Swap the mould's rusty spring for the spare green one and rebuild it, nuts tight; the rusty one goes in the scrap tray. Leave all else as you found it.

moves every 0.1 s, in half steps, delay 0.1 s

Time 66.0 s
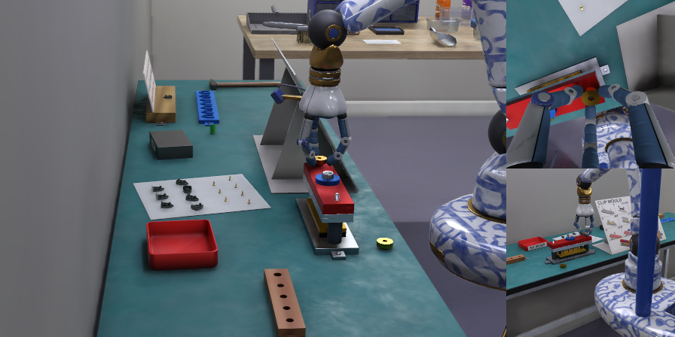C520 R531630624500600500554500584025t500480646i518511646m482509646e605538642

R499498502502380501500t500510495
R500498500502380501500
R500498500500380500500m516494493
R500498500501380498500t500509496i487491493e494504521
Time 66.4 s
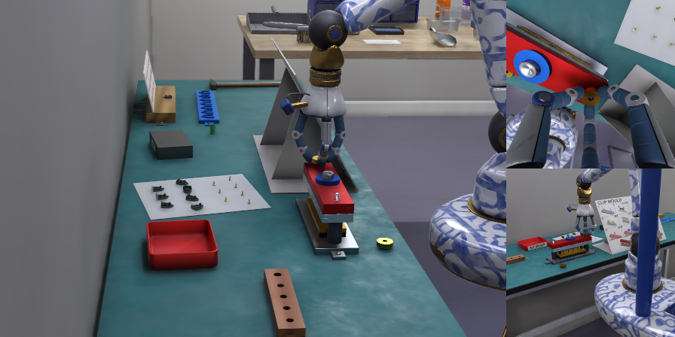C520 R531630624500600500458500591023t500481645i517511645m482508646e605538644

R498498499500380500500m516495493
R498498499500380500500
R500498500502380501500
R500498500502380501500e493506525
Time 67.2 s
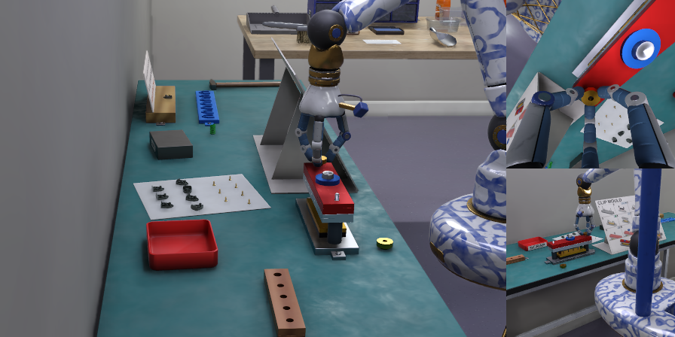C520 R531630624500600500414500448023t500481645i517510645m483508646e602541655

R501500498500380500500
R502498499502380501500i487491493m517495492e481522547
R502498499502380499500
R502500499501380498500
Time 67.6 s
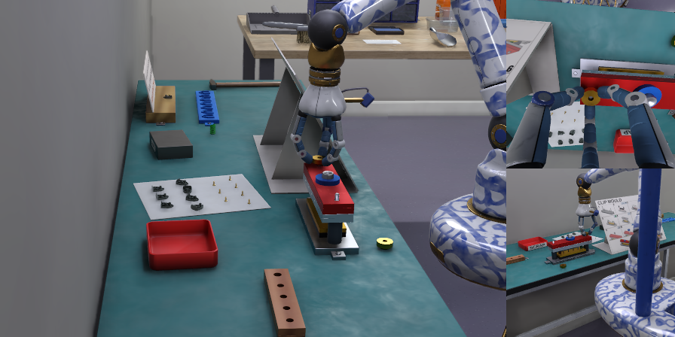C520 R531630624500600500487500401023t500481645i517510645m483509646e598545665

R502498499500380500500
R502498501500380500500e473542553
R502500501502388499500
R502500501500432500500
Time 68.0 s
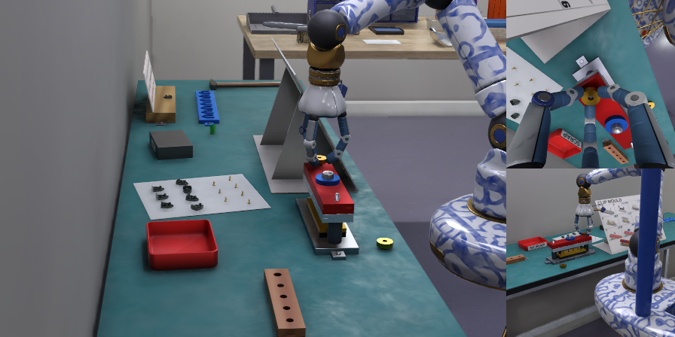C520 R531630624500600500568500427023t500481645i517510645m483509646e593554675

R502498501500474500500
hold
hold
R502500501500504500500t500507497i489493495m512497494
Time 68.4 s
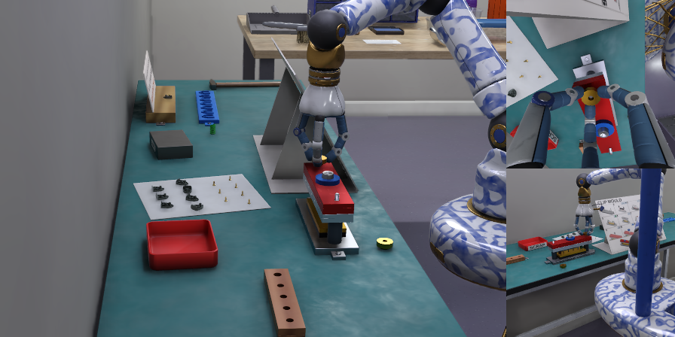C520 R531630624500600500576500435023t500481645i517510645m483509646e592555676

R502500501500508500500t500502499i496498498m504499498
R502498501500524500500t500499500i500501500m499500500
R502500501500546500500t500499500i501501500m499501500
R502500501500578500500t500498500i501501500m499501500
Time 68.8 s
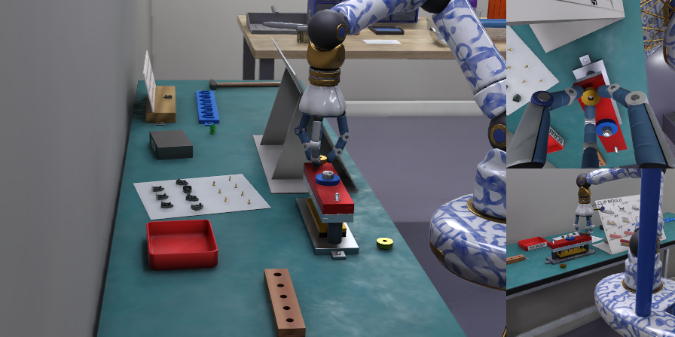C520 R531630624500600500557500418027t500478646i519510646m481510646e593553674

R500500500500604500500i502501500m499501500e522466458
R500498500500618500500m499500500
R500500500498620499500
R500500500498620499500i499500500
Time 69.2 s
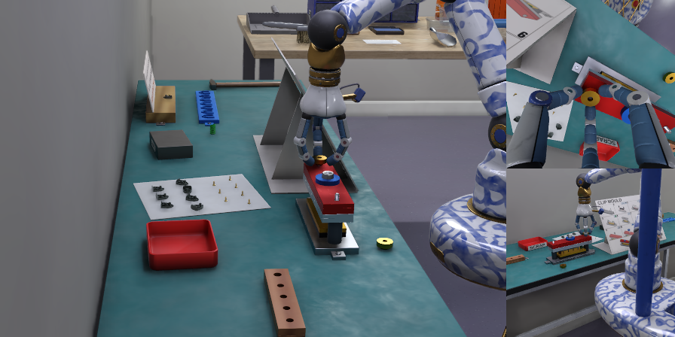C520 R531630624500600500473500404029t500477646i520511646m480510646e598545664

R500498500500620500500i499500500e518478455
R500498500500618500500i500501500m499501500
R499500502500618500500i501500500
R500498500499618502500m499501500
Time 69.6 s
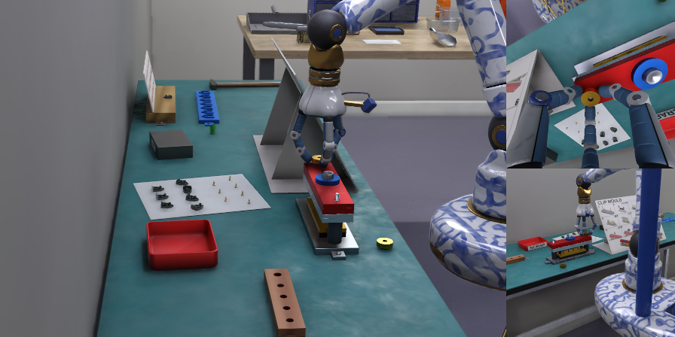C520 R531630624500600500408500460030t500477646i520512646m479511646e602541654

R500498500499618502500t500499500i501500500m499501500e510490472
R500500500498618499500t500498501i501501501m499501500
R499500502498618499500i501501501
R500500500500620500500t500498501i501501501m499501500
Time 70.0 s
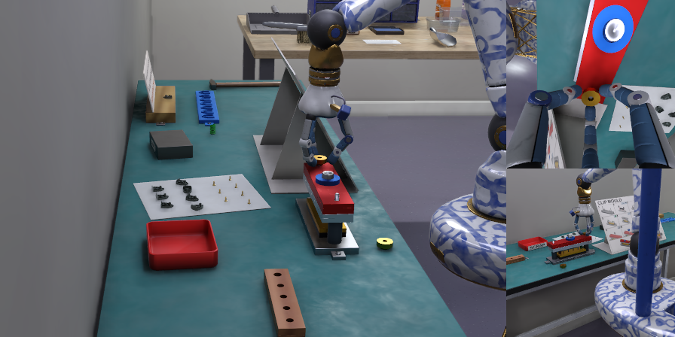C520 R531630624500600500407500536033t500476646i521512646m479512646e604539648

R500498500500620500500
R500500500499620502500
R500500500499620502500e505498489
R500498500500618500500
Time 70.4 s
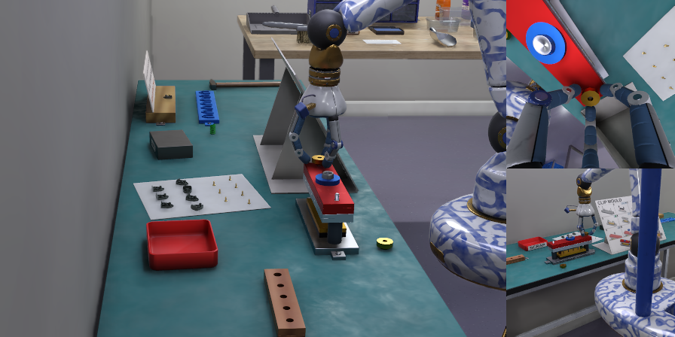C520 R531630624500600500471500596034t500475647i522512647m478513646e605538644

R500500500498618499500
R500500500498620499500
R502500501500620500500
R500498500500620500500
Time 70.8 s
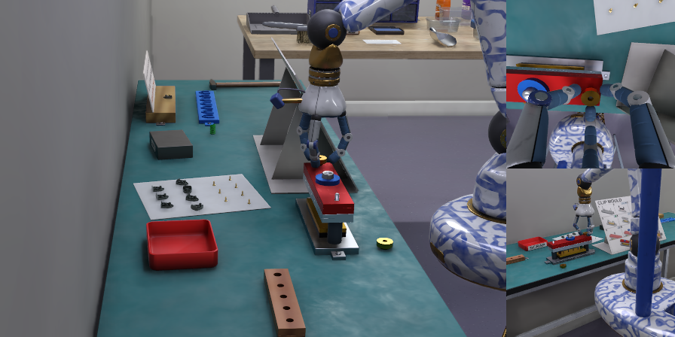C520 R531630624500600500556500583034t500475647i522512647m478513646e605538641

R500498500500612500500
R500500500500570500500
R500500500500524500500
hold
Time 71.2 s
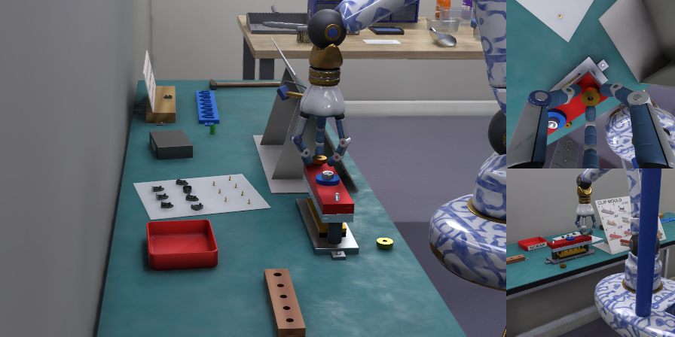C520 R531630624500600500591500542034t500475647i522512647m478513646e606538640

hold
R500500500500498500500t500503500i497498500m502499500
R500500500500494500500t500505500i496497500m504498500
R500500500500476500500t500505500i496498500
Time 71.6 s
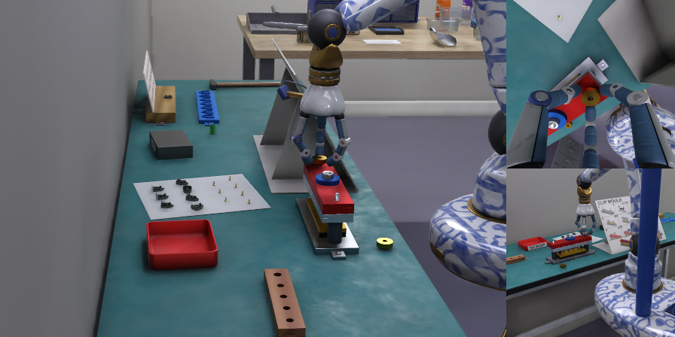C520 R531630624500600500590500544030t500477647i520511647m479512646e606538640

R500500500500454500500t500501500i499499500m501500500e497500510
R500500500502424501500t500504498i495497497m504498498
R500500500502396501500t500508496i490494495m508495496
R500498500500382500500t500511495i486492493m513493493
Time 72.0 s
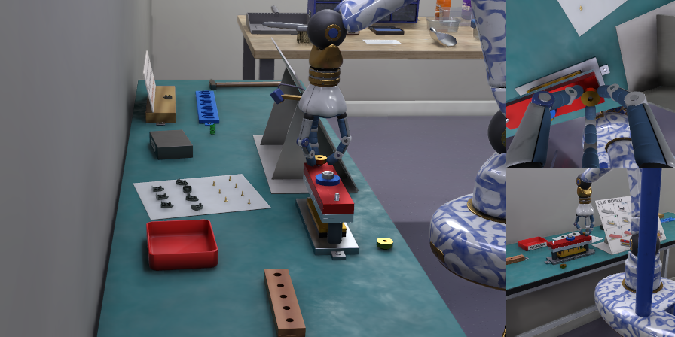C520 R531630624500600500544500590024t500480646i516510646m481510646e605538641

R500498500500380500500t500511495i486491492m514493493
R500498500500380500500i486490492m515493493e498502516
R501498498500382500500
R500498500500382500500i487490492
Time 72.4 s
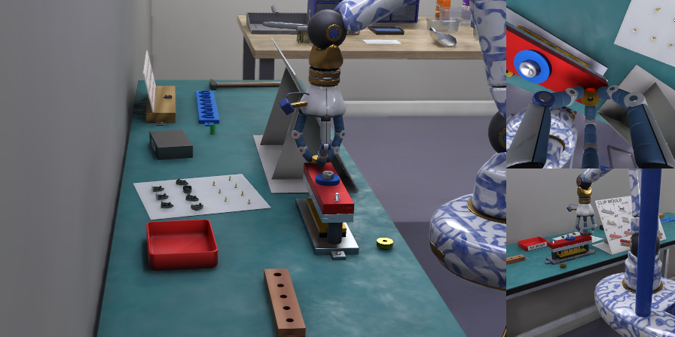C520 R531630624500600500468500595023t500480646i516510646m482510645e605538644

R500498500502380501500e497504518
R500498500502380501500
R502498501501380498500
R502498501501382498500
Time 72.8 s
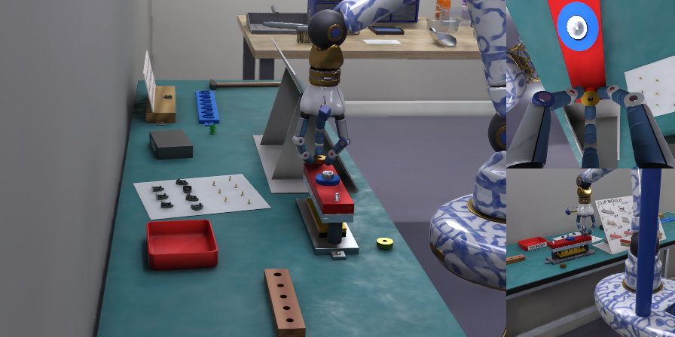C520 R531630624500600500406500534023t500481646i516510646m482510645e604539648

R500498500500380500500e493506527
R500498500500380500500i487489493
R500498500500382500500e491512535
R500498500502382501500
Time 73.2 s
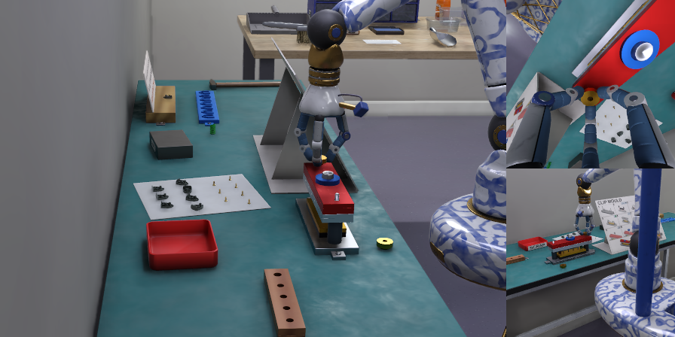C520 R531630624500600500421500438023t500480646i516510646m483510645e602541654

R502498501502382501500e487516542
R502500501500382500500
R500498500501380498500
R500498500502380501500e476530549
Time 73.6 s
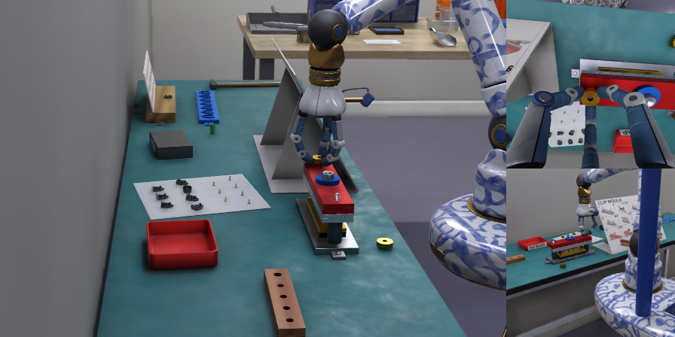C520 R531630624500600500499500400023t500480646i516510646m483510645e599545664

R500500500500382500500
R500498500500382500500
R500498500502388501500
R500498500500430500500
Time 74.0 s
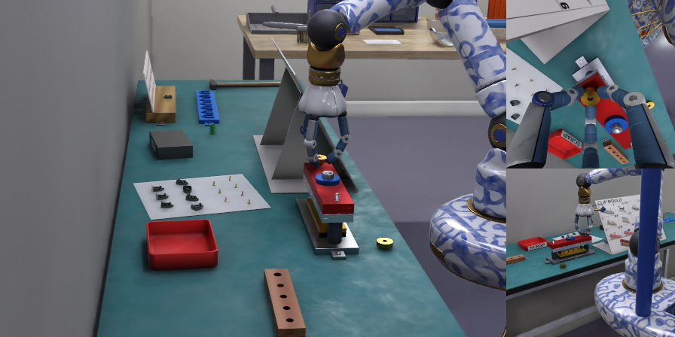C520 R531630624500600500573500431023t500480646i516510646m483510645e593553674

R500500500500476500500
Ri487489492
R500498500500500500500
hold
hold
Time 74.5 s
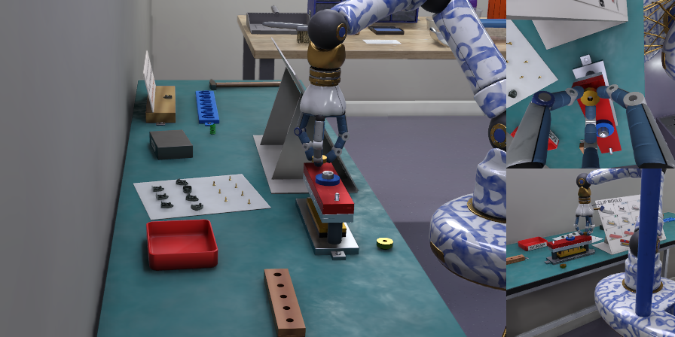C520 R531630624500600500576500435023t500480646i516509646m483510645e593554675

hold
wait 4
R500498500500502500500t500505498i493494496m507497497
R500498500500506500500t500501500i499500500m501500500
R500498500500522500500t500499500i501500500m499500500e504496495
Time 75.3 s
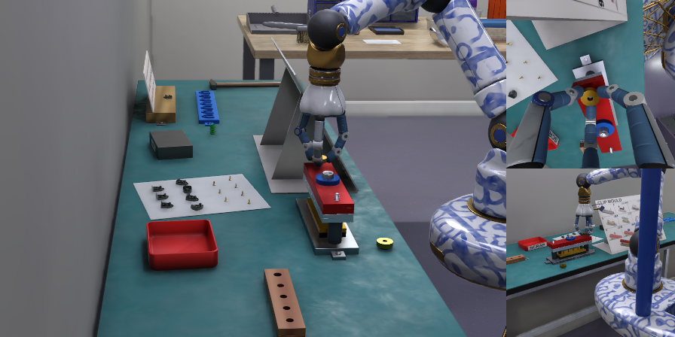C520 R531630624500600500574500433024t500479646i517510646m482510646e593553675

R499498502500544500500t500499500i501501500m499501500
R500498500500576500500t500498499i501501499m498501499
R500500500500604500500i501501500
R500500500500618500500t500498500i501501500m499500500e526464451
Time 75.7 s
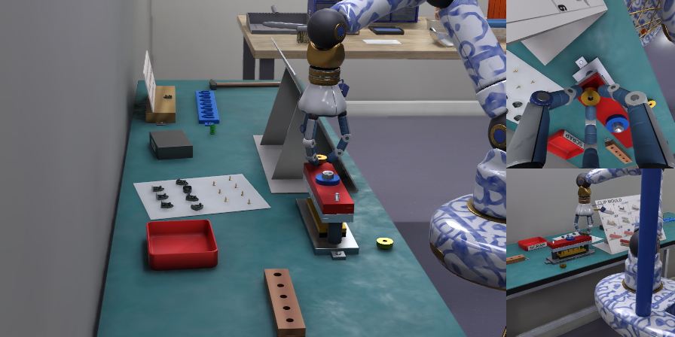C520 R531630624500600500518500402029t500477646i519511646m480512645e596548669

R500500500499620502500t500499500
R500500500499618502500i502502500
R500498500498618499500t500499500m499501500e516478457
R500498500498620499500t500499501i502501500m498501501
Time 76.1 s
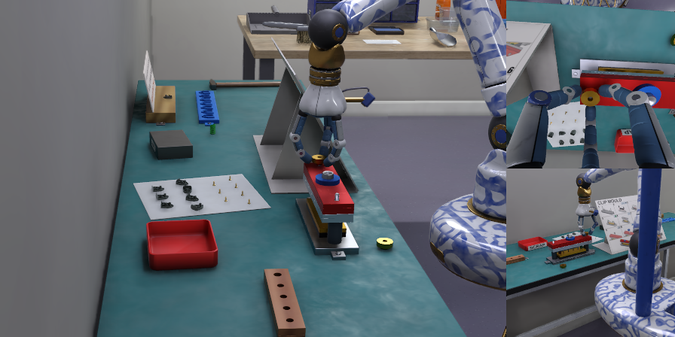C520 R531630624500600500434500424032t500476646i521512646m480512646e601542658

R499500502500618500500t500499501
R500500500500618500500e511490468
R500498500500618500500
R500498500499620502500
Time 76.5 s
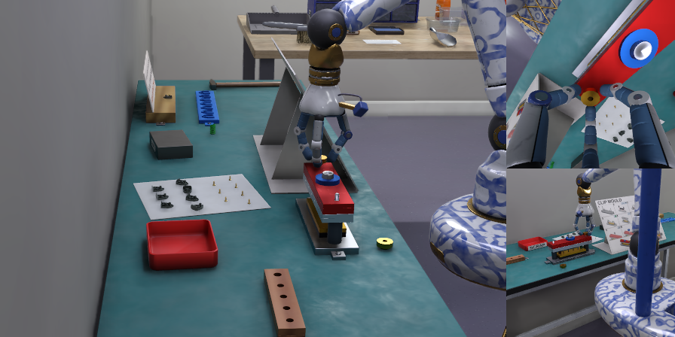C520 R531630624500600500400500492034t500475647i522512646m478512647e603540650

R500500500499620502500
R500500500498618499500
R500500500498620499500e503498488
R500500500500618500500
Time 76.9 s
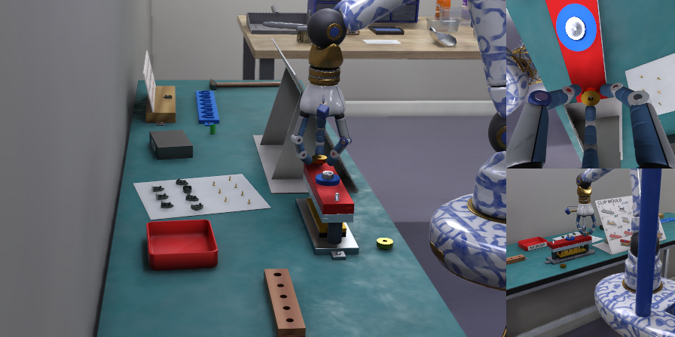C520 R531630624500600500432500574034t500475647i522512646m478512647e604538645

R499500502500618500500
R500498500499620502500
R500498500499620502500
R502500501500620500500
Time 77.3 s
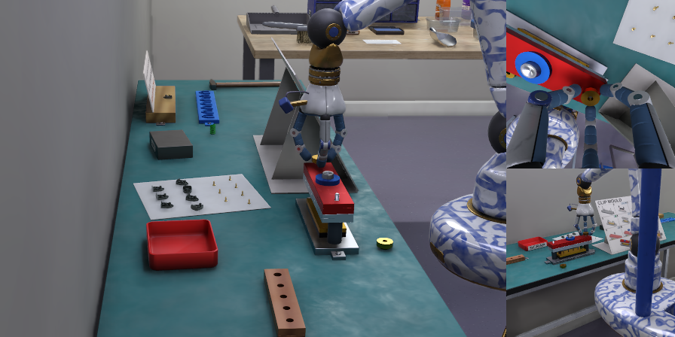C520 R531630624500600500515500599034t500475647i522512646m478512647e605538642

R500500500498618499500
R500498500500618500500e501498496
R500498500500612500500
R500500500500570500500
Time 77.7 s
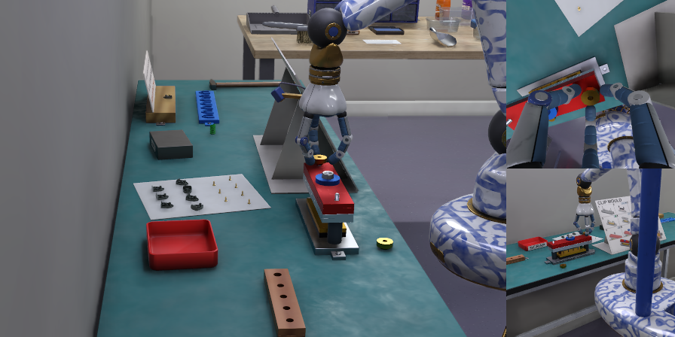C520 R531630624500600500585500553034t500475647i522512646m478512647e606537641

R500500500500526500500
hold
hold
R500500500500496500500t500503500i498499500m502499500
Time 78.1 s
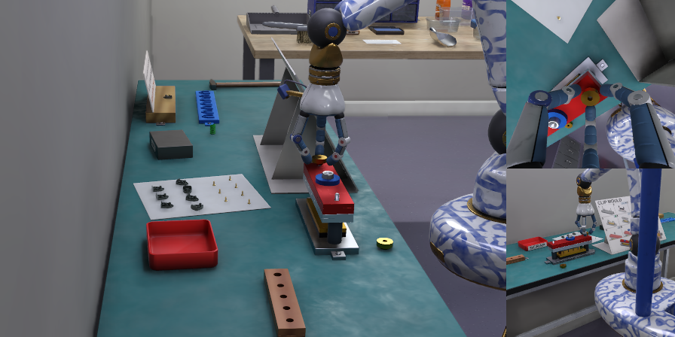C520 R531630624500600500591500543034t500475647i522512646m478512647e606537640

R500500500500492500500t500505500i496498500m504498500
R500500500500476500500
R500500500500456500500t500502499i497499499m503498499
R502500501500424500500t500506497i493496496m508496496
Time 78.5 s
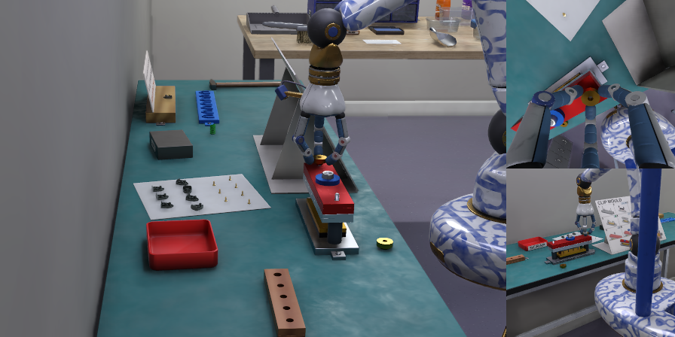C520 R531630624500600500577500564026t500479646i518511646m481510646e605537640

R502500501500396500500t500510495i488493494m513493493
R500498500502384501500t500512495i486491493m516493492
R500498500502380501500i487491493e498502516
R500498500500380500500
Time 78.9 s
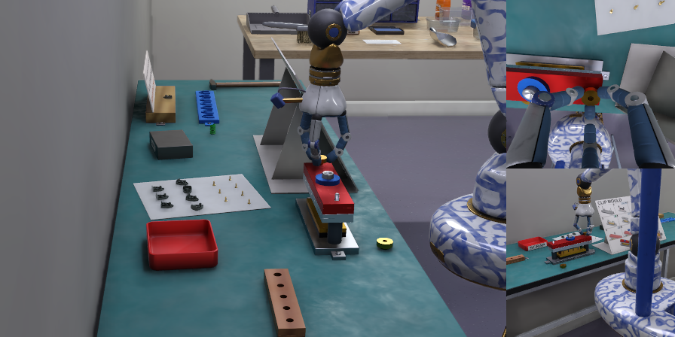C520 R531630624500600501513499599023t500481645i517511645m482509645e605538642

R499498502500380500500
R500498500500378500500
R500498500500380500500
R500498500502382501500e494506521
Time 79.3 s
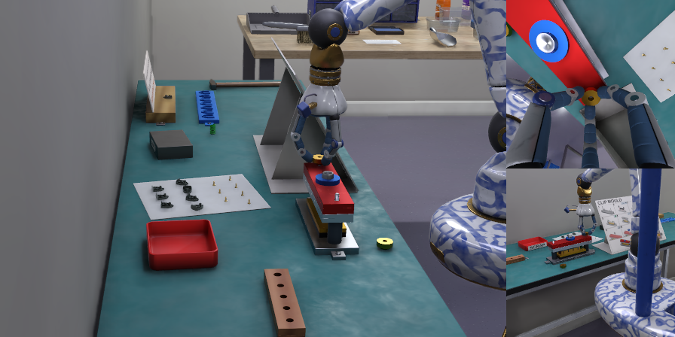C520 R531630624500600500430500572023t500481646i517510645m483509645e605538645

R500498500502380501500
R500498500501380498500m515495493
R501498498501380498500
R500500500500380500500e490508528
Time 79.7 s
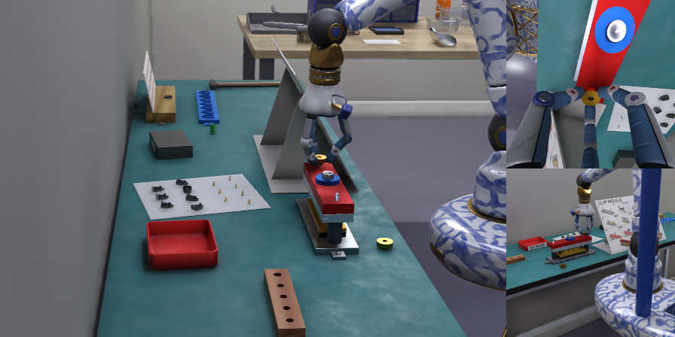C520 R531630624500600500400500490023t500481646i517510645m483509645e604539650

R501500498500380500500
R501498498502380501500e488512538
R501498498502380501500
R501500498500380500500
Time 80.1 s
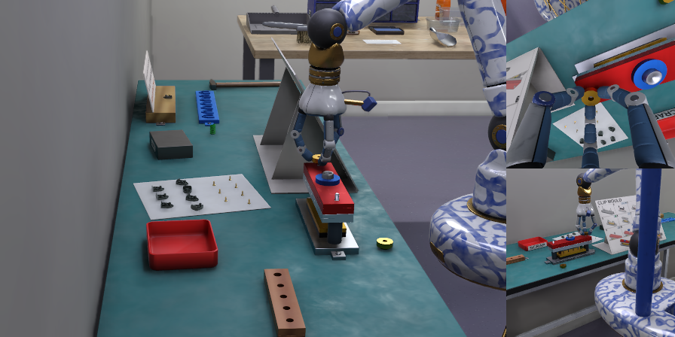C520 R531630624500600500446500416023t500481646i517510645m483509645e601542658

R501500498500382500500
R501498498500382500500e478530552
R502498499502380501500i487490493m515496493
R502500501502380501500
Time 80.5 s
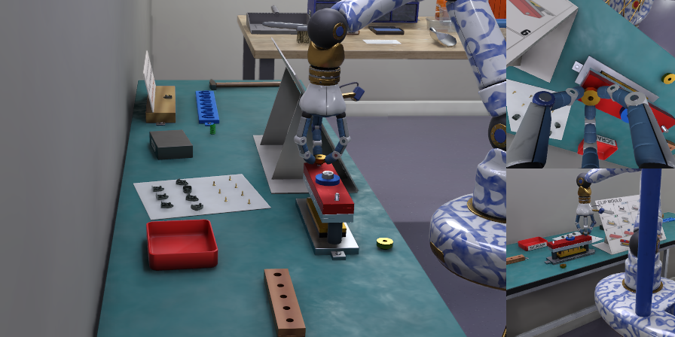C520 R531630624499600500532500405023t500481646i517510645m483509645e597548669

R502500499501388498500e472542548
R500500500501430498500
R502500501500476500500
Rt500508497i489492494m513497495
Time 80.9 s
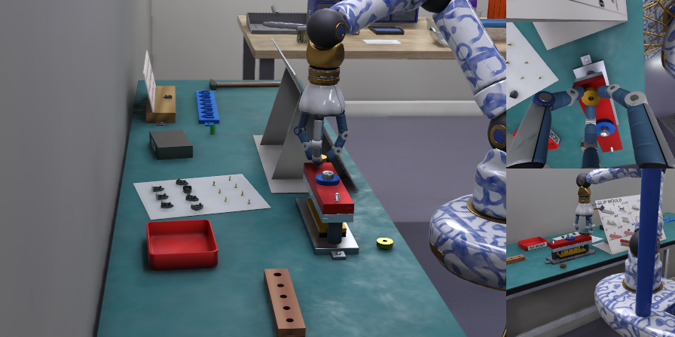C520 R531630624500600500576500435023t500481646i517510645m483510645e593553675

Rt500507497i490493495m511498496
Rt500506498i492494496m509498497
R502500501500502500500t500502499i497498499m503499499
R502500501500506500500t500500499i501500500m500500499
R502500501500524500500t500499500i501501500m499501500
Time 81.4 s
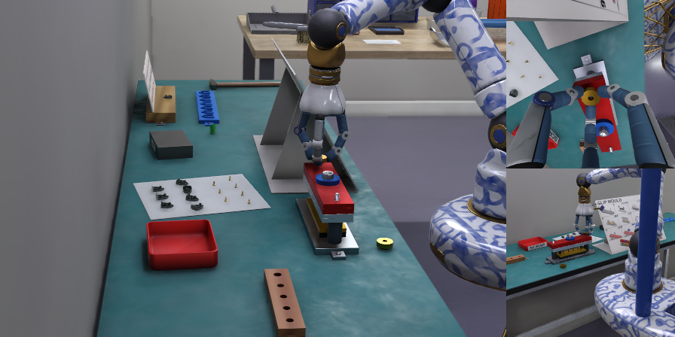C520 R531630624499600500575500434025t500479646i518510646m482510646e593553675

R500500500500546500500t500499500i502501500m499501500
R500500500500578500500t500498500m498501500
R501500498498604499500
R501498498498616499500i501501500m499500500e521468454
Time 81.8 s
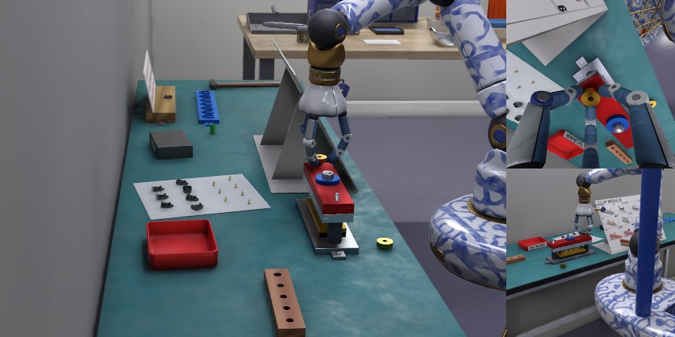C520 R531630624500600500529500404029t500477646i520511646m480511646e597548668

R500498500500618500500t500499500m499500500
R499500502500620500500t500499500i501501500m499501500
R500500500500620500500t500499500e516478455
R500498500498620501500i501501501m499501501
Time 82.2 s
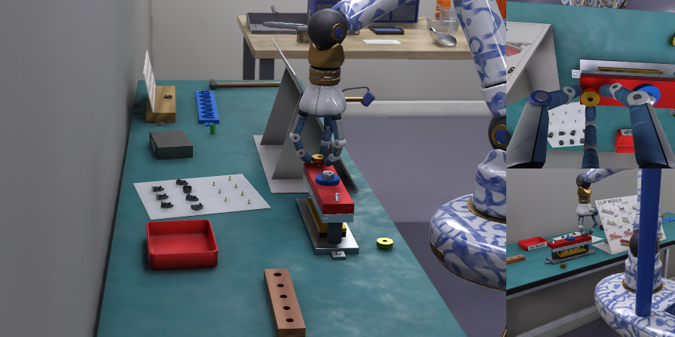C520 R531630624500600500444500417032t500476646i521512646m479512646e601542657

R500498500498618501500t500499501
R500498500500620500500
R499500502500620500500t500499500i501500500e505494474
R500500500500620500500
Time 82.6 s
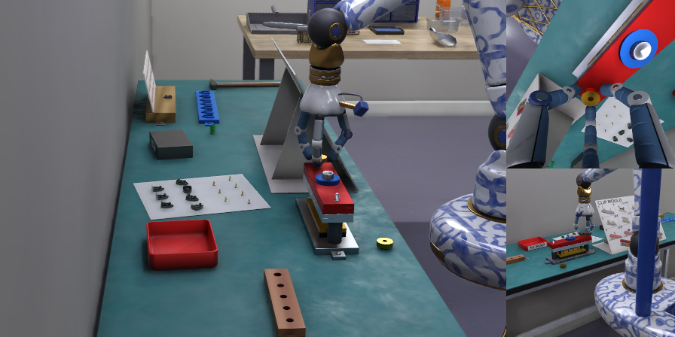C520 R531630624500600500400500493034t500475647i522513647m478513647e604539650

R500500500498618499500
R498500499498620501500
R500500500499620502500
R502498501500618500500
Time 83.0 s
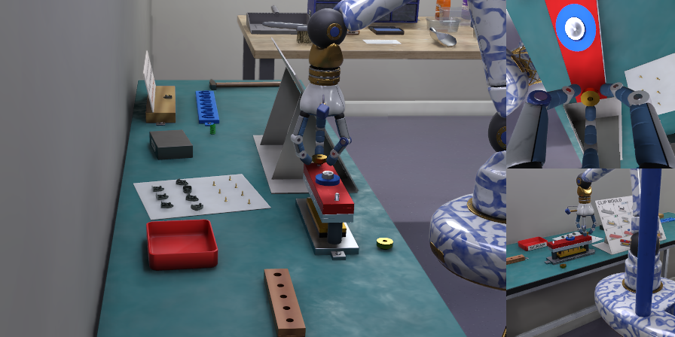C520 R531630624500600500432500573035t500474646i522512647m478513647e605538645

R500498500498618499500
R500500500498620499500e502500494
R500500500500620500500
R499500502500620500500
